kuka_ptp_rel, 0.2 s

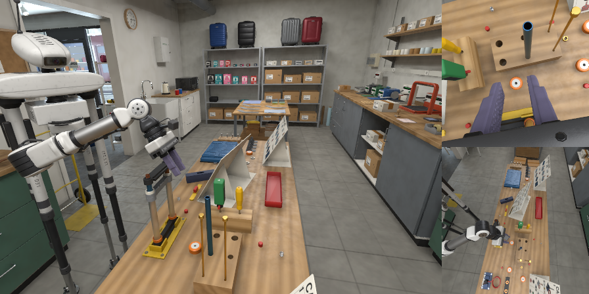R joints 36 97 -69 92 -96 85 27, 846 142 359, 44 23 -87, 50 -87 2, 30. Torso joints 681. Base. Camera 1414 -251 685, -65 68 -35, 73 68 -3

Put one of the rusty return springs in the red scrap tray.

PTP_REL {A1 -0.60, A2 0.74, A3 1.59, A4 5.03, A5 2.35, A6 5.15, A7 5.74}
SET_torso({t1 2.4})
